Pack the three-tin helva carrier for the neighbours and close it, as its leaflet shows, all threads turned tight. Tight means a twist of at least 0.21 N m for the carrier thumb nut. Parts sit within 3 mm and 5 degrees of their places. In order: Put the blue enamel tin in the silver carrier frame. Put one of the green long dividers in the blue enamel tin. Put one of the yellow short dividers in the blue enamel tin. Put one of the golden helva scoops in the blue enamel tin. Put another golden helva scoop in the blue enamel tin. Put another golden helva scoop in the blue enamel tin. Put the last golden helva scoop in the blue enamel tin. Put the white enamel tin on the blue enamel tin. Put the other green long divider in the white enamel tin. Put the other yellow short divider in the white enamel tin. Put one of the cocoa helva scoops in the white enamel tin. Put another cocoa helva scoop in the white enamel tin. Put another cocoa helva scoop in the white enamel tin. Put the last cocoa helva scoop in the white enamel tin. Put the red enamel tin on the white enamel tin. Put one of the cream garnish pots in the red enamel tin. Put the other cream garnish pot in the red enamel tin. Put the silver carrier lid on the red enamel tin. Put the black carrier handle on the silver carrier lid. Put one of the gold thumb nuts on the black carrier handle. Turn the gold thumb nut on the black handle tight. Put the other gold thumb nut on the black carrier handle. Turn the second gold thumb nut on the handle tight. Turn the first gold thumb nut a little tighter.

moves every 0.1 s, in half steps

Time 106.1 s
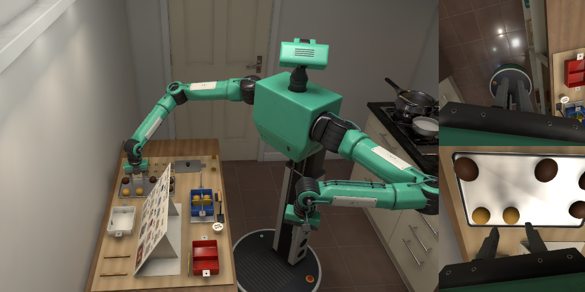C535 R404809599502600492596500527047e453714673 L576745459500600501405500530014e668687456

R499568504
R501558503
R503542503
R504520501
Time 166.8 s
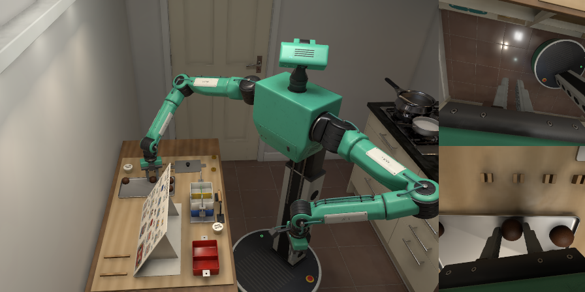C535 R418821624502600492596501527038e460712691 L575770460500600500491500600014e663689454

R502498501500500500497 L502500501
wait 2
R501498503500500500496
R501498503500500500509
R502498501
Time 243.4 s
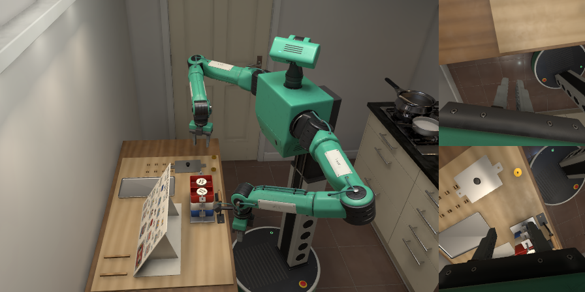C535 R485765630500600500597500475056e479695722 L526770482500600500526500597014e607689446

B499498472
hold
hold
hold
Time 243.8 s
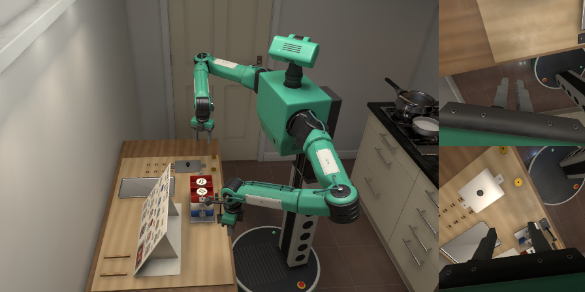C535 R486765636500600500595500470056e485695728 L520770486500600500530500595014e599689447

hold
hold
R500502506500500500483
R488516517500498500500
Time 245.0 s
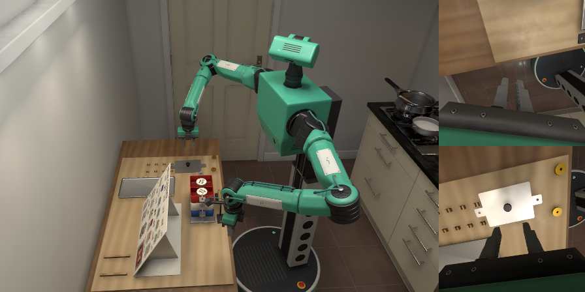C535 R465793657500600500600500507039e494702738 L520770486500600500530500595014e599689447

R484544518500492500500
R495524509
hold
R502498501499500502500
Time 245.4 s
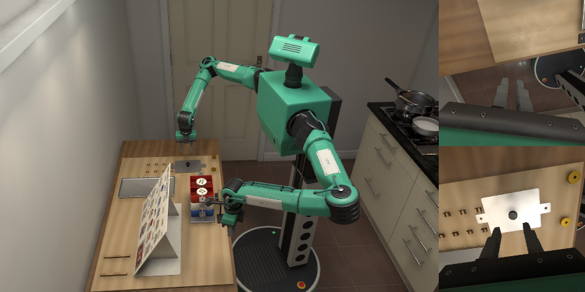C535 R462799660501600500599499511039e494704738 L520770486500600500530500595014e599689447

hold
R503502499
R503518499
R504536499
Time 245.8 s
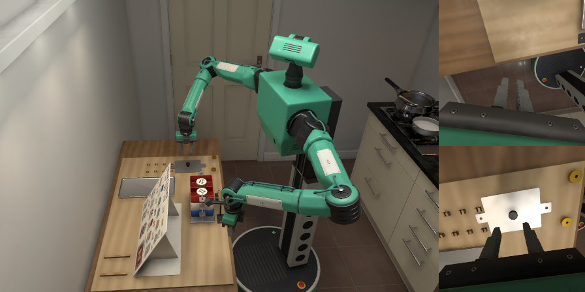C535 R462801659500600500599500511039e494705737 L520770486500600500530500595014e599689447

R505558497
R503570497
R503570497e483528476
R502562501e485524476
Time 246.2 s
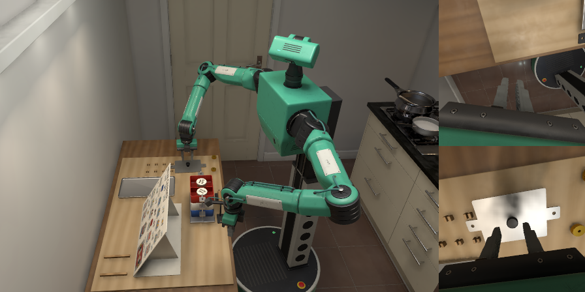C535 R463815659500600500599500511039e491711733 L520770486500600500530500595014e599689447

R504548501
R502534501
R502518501
hold
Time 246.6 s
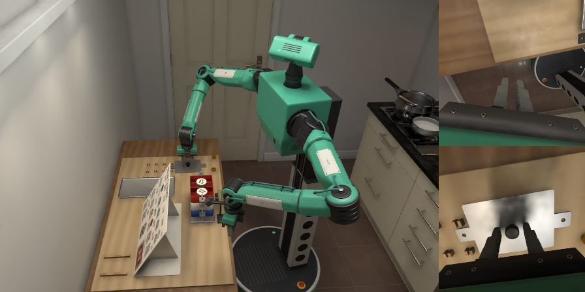C535 R463823659500600500599500511039e489714730 L520770486500600500530500595014e599689447

R502498501
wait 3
R502498501500500500460
hold
hold
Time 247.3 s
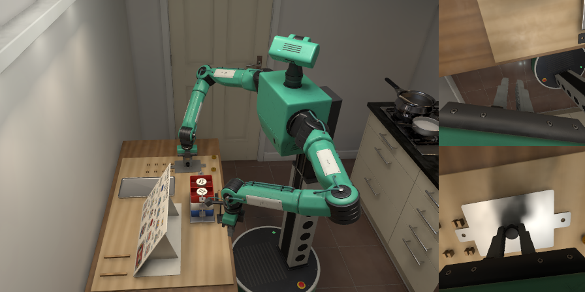C535 R463823658500600500599500511023e490714730 L520770486500600500530500595014e599689447

hold
hold
hold
R502474501
R503444497
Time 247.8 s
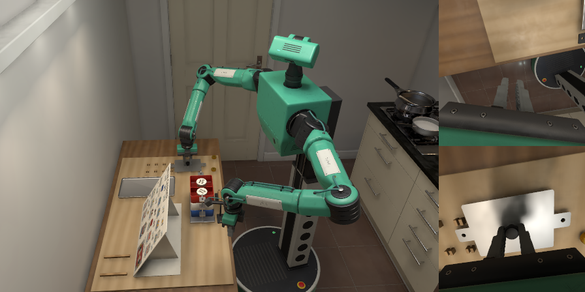C535 R463819658500600500599500511023e490714731 L520770486500600500530500595014e599689447

R513416479499492502500
R527402456500482500500
R537396436500466500500e478464483
R543398424500452500500e467464466
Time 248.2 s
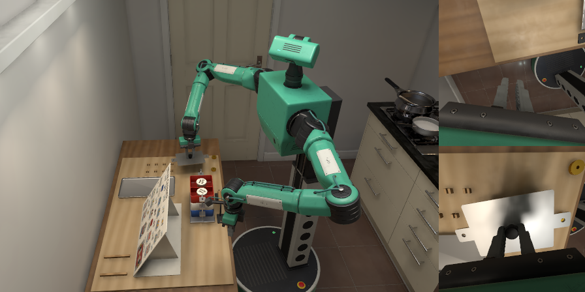C535 R469799648499600500596501529023e489707732 L520770486500600500530500595014e600689447

R545400418500442500500e460464454
R546400416501436498500
R545402412500430500500
R542408408500428500500
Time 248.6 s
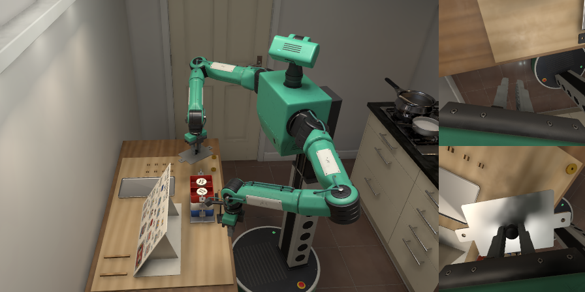C535 R478779630499600500571501570023e480699721 L520770486500600500530500595014e599689447

R530418398500426500500e443458402
R517432388500428500500
R500452376500430500500
R485470371500434500500
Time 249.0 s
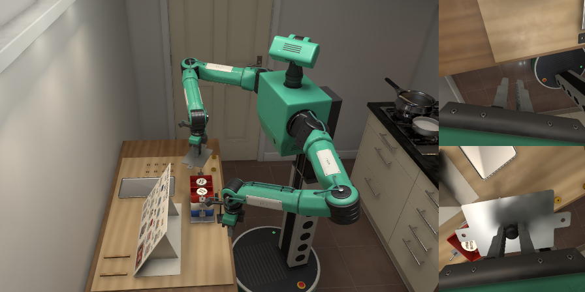C535 R480766605499600501526500597023e469691698 L520770486500600500530500595014e599689447

R472488371498442499500
R468500378498450499500
R470514396500464500500e488510393
R474524416499478502500e493514412
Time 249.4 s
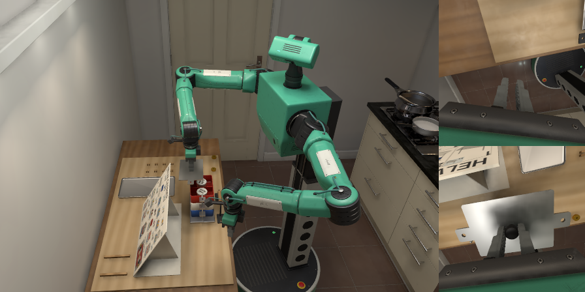C535 R474767580500600501493499600023e464692673 L520770486500600500530500595014e600690447

R484532451
R493536481497498501500
R497526501
hold
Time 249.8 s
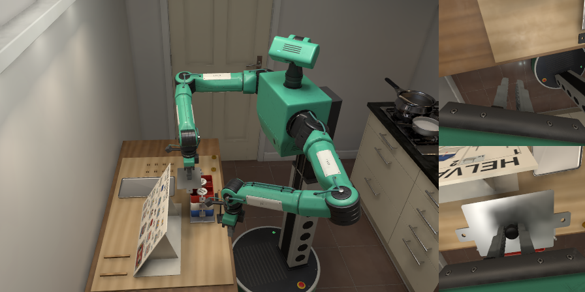C535 R472774575500600500490500600023e464696665 L520770486500600500530500595014e600690447

hold
hold
R520498502
R539498504
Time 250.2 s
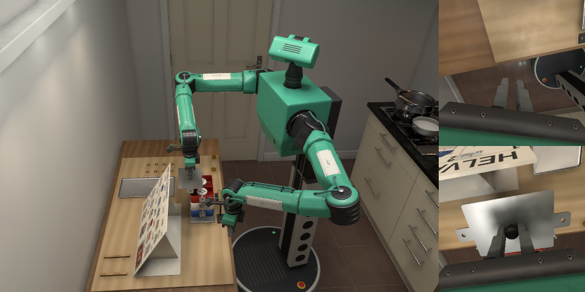C535 R475774575500600500491500600023e464696665 L520770486500600500530500595014e600690447

R553496506500502500500
R557496506
R551502506
R537510503
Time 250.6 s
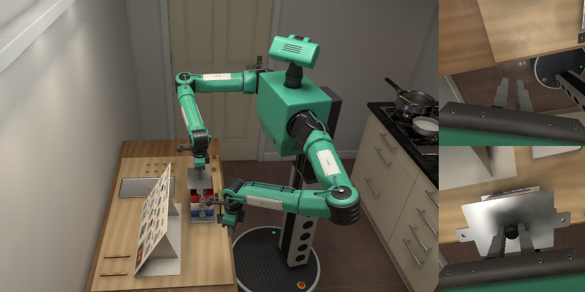C535 R485774576500600500492500600023e464697664 L520770486500600500530500595014e600690447

R520514502501500498500
R508516502
R503512503
hold
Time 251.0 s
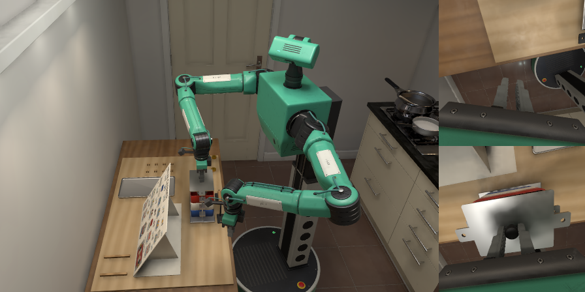C535 R487778576500600500492500600023e464699663 L520770486500600500530500595014e599690447

hold
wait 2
R501496504
R500498506499500502500
R501504504
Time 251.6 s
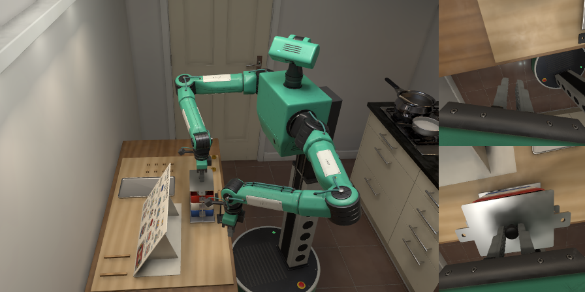C535 R487777576500600500492500600023e464699663 L520770486500600500530500595014e600690447

R501508503
R501512503
R501512503
hold
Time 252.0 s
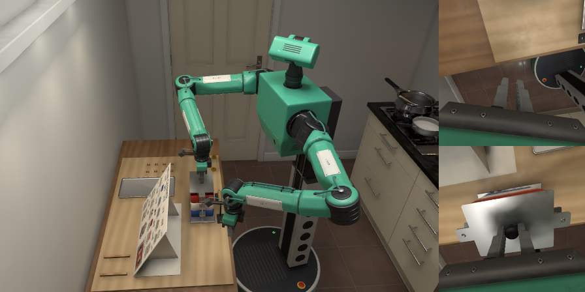C535 R487780576500600500492500600023e465701663 L520770486500600500530500595014e600690447

R501500503
hold
hold
R503510503
R503520503
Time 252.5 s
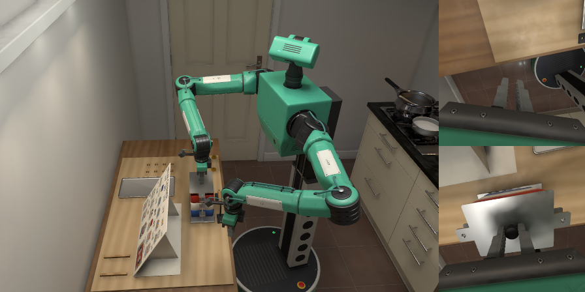C535 R487782576500600500492500600023e465701663 L520770486500600500530500595014e600690447

R503522503501500498500
R501514503
R501506503
hold
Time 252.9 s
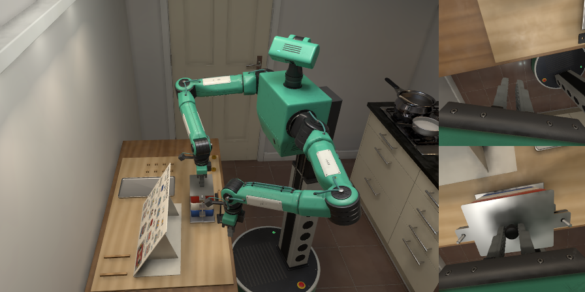C535 R487785576500600500492500600023e465704662 L520770486500600500530500595014e600690447

hold
R501502503500500500511
hold
hold
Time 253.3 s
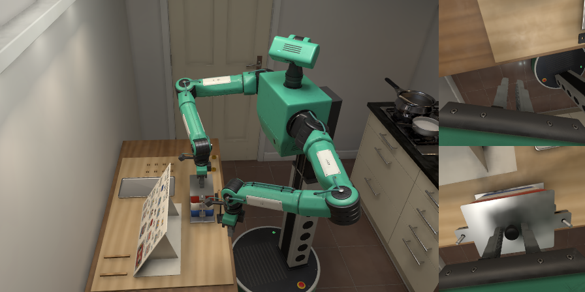C535 R487786576501600500492500600034e465704662 L520770486500600500530500595014e600690447

hold
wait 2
R501474503
R506452502500504500500
R523446501496518501500
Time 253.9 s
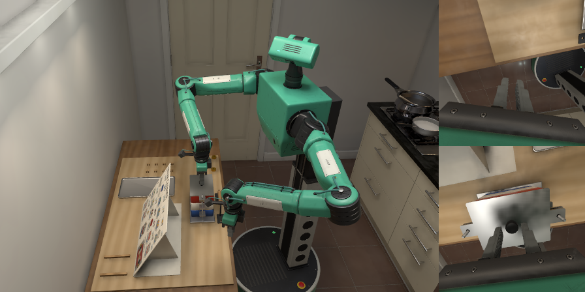C535 R487780576500600500494500600034e465701663 L520770486500600500530500595014e600690447

R543456497489534501500e499480502
R554482494484554503500e500504506
R555506492480572504500e503524499
R552522494479580508500e504544495
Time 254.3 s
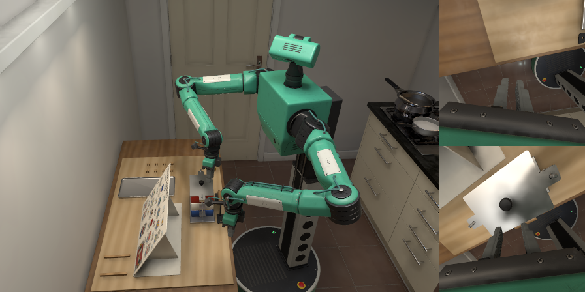C535 R498777574495599489536512592034e465701664 L520770486500600500530500595014e599689447

R545524496480580510500e505548485
R542522494481580513500e509554471
R539524498482580515500e514558456
R540524500486578519500e518560443
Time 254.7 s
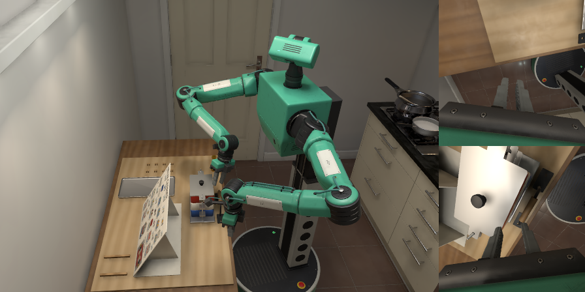C535 R507783573477596484579528555034e466713658 L520770486500600500530500595014e600689447

R539528502489576520500e526568433
R535530501492568518500
R531532502495556515500
R524532504496538511500e522528450
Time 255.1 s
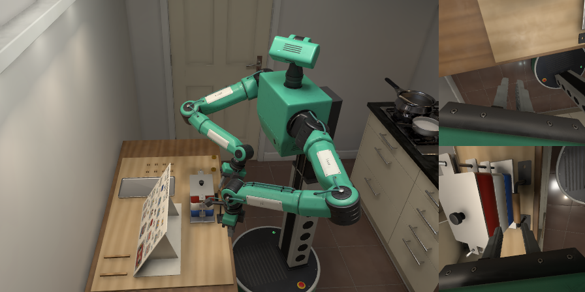C535 R514790573460592494590540514034e472726645 L520770486500600500530500595014e599689447

R520530504498522508500e511500459
R509518505e504490476
hold
hold
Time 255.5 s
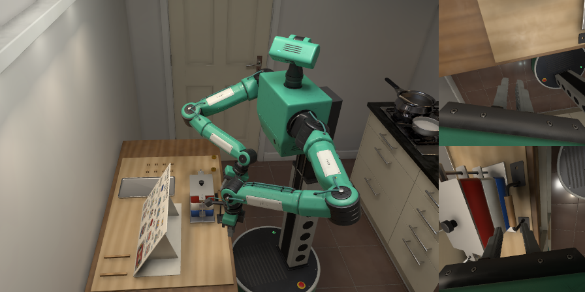C535 R515793573457590496590543508034e474726639 L520770486500600500530500595014e599690447

hold
hold
R493518502500502500497
R483540501501502498500
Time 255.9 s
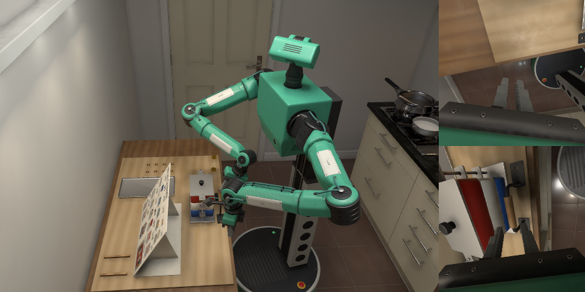C535 R514796573458591497590542507031e474727640 L520770486500600500530500595014e599689447

R475556500
R473558500500500500500
R479550502
R485536501
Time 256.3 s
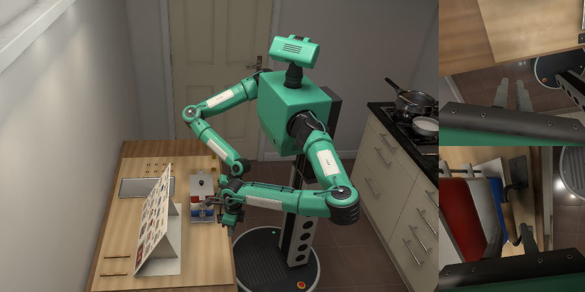C535 R509807572458591497591542507031e475731642 L520770486500600500530500595014e599690447

R491518501
hold
hold
hold
R501498503500500500469
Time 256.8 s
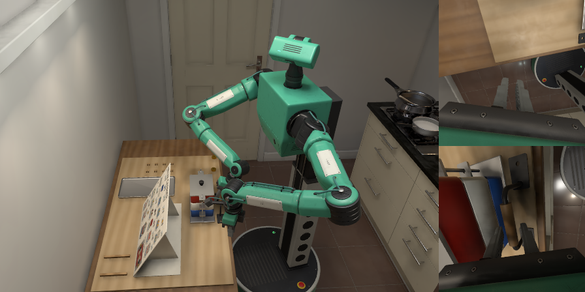C535 R508809572458591497591542507031e475732643 L520770486500600500530500595014e599690447

hold
hold
hold
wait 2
R501476503
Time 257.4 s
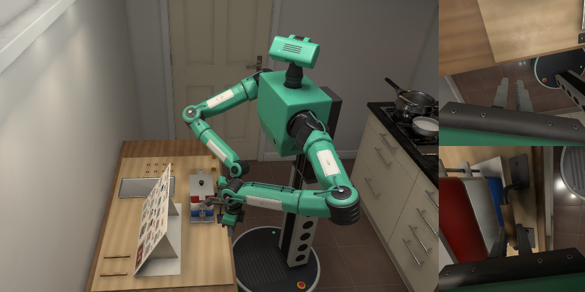C535 R508808572458591497591542507017e475732643 L520770486500600500530500595014e599690447

R501450503
R502420501
R502400501
R501384503
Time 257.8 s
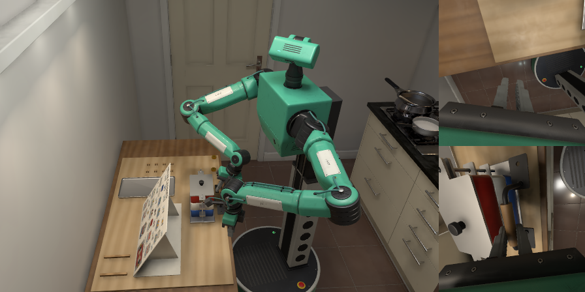C535 R508791572458591497591542507017e472724643 L520770486500600500530500595014e599690447

R499378502
R500374500e481402488
R497372501e483364482
R493372502e488358492
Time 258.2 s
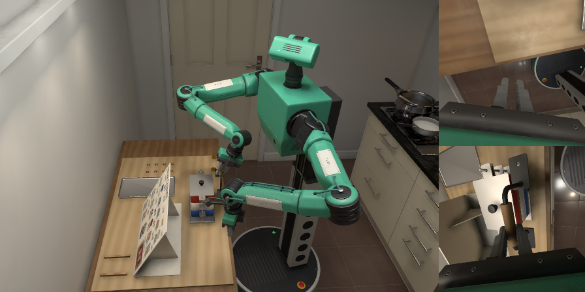C535 R507764572458591497590542508017e468704641 L520770486500600500530500595014e599689447

R482378505e493392515
R451394508e493424542
R422416513
R398450516
